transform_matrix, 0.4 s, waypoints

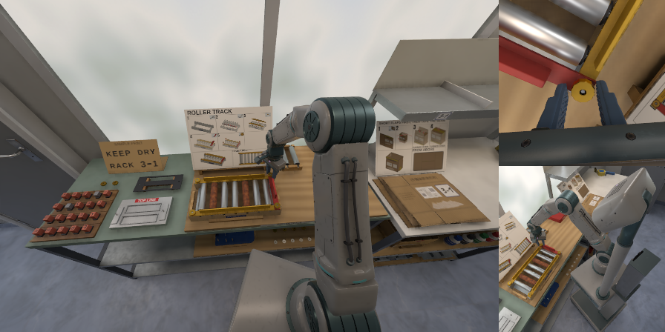R 526 233 95, 0 0 -100, 58 82 0, 32. Base. Head 18 48. Camera -2 175 731, 64 21 -74, 31 -95 0
matrix: -0.815 0.579 -0.003 0.526 0.579 0.815 0.000 0.233 0.002 -0.002 -1.000 0.095; gripper: 0.032
base: 0.000 0.000 0.000
head: 0.314 0.837

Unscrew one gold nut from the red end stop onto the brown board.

matrix: -0.012 1.000 -0.003 0.526 1.000 0.012 -0.003 0.234 -0.003 -0.003 -1.000 0.095
